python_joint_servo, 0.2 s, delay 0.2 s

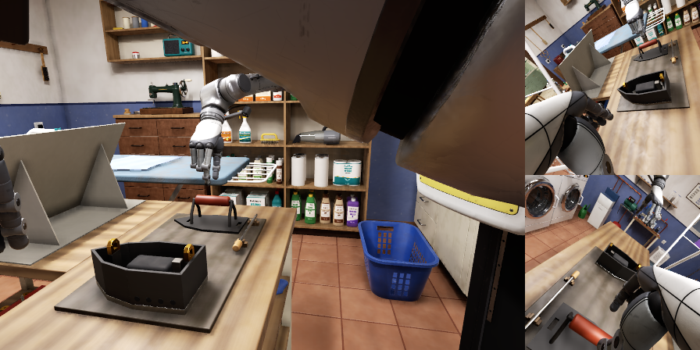R joints 76 88 -73 118 116 -48 -28, 568 -304 138, 0 1 -100, 40 92 1, 26, tips 14 21 134, 17 80 135, 7 47 80, -11 43 71. L joints 75 50 -43 73 102 -83 -37, 749 215 208, 0 0 -100, -26 97 0, 104, tips 9 10 133, 25 -112 135, 6 -113 135, -11 -113 131. Torso joints 619. Camera 576 453 327, -18 -95 -24, -98 19 -2
right.servo_j([1.320, 1.542, -1.275, 2.061, 2.026, -0.836, -0.488])
right.gripper.move(0.026)
right.move_thumb(0.014, 0.021, 0.134)
right.move_index(0.017, 0.080, 0.135)
right.move_middle(0.007, 0.047, 0.080)
right.move_ring(-0.011, 0.043, 0.071)
left.servo_j([1.309, 0.865, -0.747, 1.276, 1.784, -1.448, -0.640])
left.gripper.move(0.104)
left.move_thumb(0.009, 0.010, 0.133)
left.move_index(0.025, -0.112, 0.135)
left.move_middle(0.006, -0.113, 0.135)
left.move_ring(-0.011, -0.113, 0.131)
torso.move(0.619)

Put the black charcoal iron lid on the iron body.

right.servo_j([1.300, 1.535, -1.286, 2.068, 1.994, -0.816, -0.483])
right.move_middle(0.007, 0.047, 0.081)
left.servo_j([1.309, 0.866, -0.747, 1.278, 1.784, -1.448, -0.639])
